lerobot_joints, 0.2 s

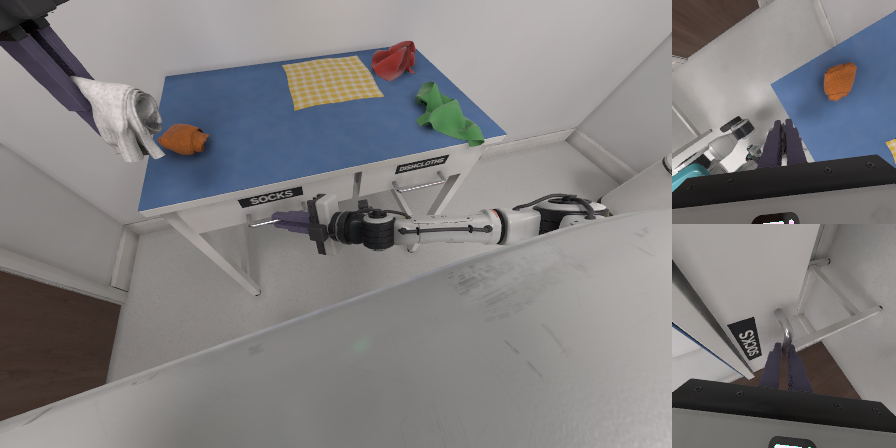R joints 37 43 -78 112 -7 -22 -7, 474 12 661, 60 70 -38, -54 2 -84, 12. L joints 114 31 -93 76 108 -104 -67, 516 190 936, 0 0 -100, 92 -40 0, 8. Torso joints 184. Base. Head -19 58. Camera 135 -22 1139, 50 -17 -85, -32 -95 0
{"right_j1.pos": 37.0, "right_j2.pos": 43.0, "right_j3.pos": -78.0, "right_j4.pos": 112.0, "right_j5.pos": -7.4, "right_j6.pos": -22.4, "right_j7.pos": -6.9, "right_grip.pos": 9, "left_j1.pos": 113.7, "left_j2.pos": 31.4, "left_j3.pos": -93.3, "left_j4.pos": 76.1, "left_j5.pos": 107.8, "left_j6.pos": -103.8, "left_j7.pos": -67.4, "left_grip.pos": 6, "t1.pos": 184.5, "forward.pos": 0.0, "left.pos": 0.0, "turn_left.pos": 0.0, "pan.pos": -18.7, "tilt.pos": 58.1}

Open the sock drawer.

{"right_j1.pos": 36.3, "right_j2.pos": 43.2, "right_j3.pos": -77.8, "right_j4.pos": 112.9, "right_j5.pos": -7.9, "right_j6.pos": -23.0, "right_j7.pos": -7.0, "right_grip.pos": 0, "left_j1.pos": 113.8, "left_j2.pos": 31.5, "left_j3.pos": -93.3, "left_j4.pos": 76.2, "left_j5.pos": 107.8, "left_j6.pos": -103.8, "left_j7.pos": -67.3, "left_grip.pos": 5, "t1.pos": 184.5, "forward.pos": 0.2, "left.pos": 0.0, "turn_left.pos": 0.0, "pan.pos": -18.7, "tilt.pos": 58.1}
